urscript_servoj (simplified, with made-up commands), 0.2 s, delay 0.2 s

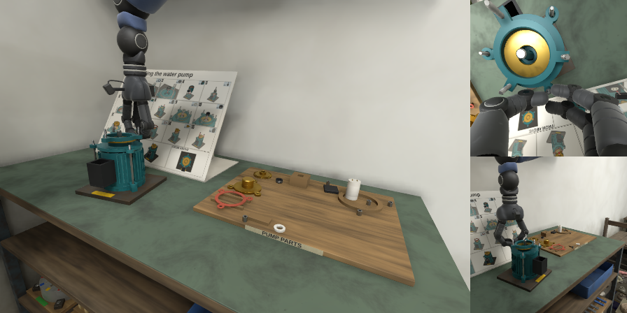R joints 86 25 -107 95 -72 -6 104, 751 -73 128, 0 0 -100, 57 82 0, 0, tips 0 -12 158, 15 13 160, -15 5 157. Torso joints 887. Base. Camera 141 -498 303, 93 20 -30, 22 -97 4
servoj([1.4980, 0.4438, -1.8597, 1.6654, -1.2595, -0.0969, 1.8239])
rq_move(255)
set_thumb([0.000, -0.012, 0.158])
set_index([0.015, 0.013, 0.160])
set_middle([-0.015, 0.005, 0.157])
set_torso([0.887])
set_base([0.000, 0.000, 0.0000])

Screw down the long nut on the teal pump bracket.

servoj([1.5240, 0.4355, -1.8938, 1.6770, -1.2338, -0.0878, 1.5910])
rq_move(242)
set_thumb([0.000, -0.016, 0.158])
set_index([0.015, 0.016, 0.160])
set_middle([-0.015, 0.011, 0.158])
set_torso([0.886])
set_base([0.000, 0.000, -0.0001])
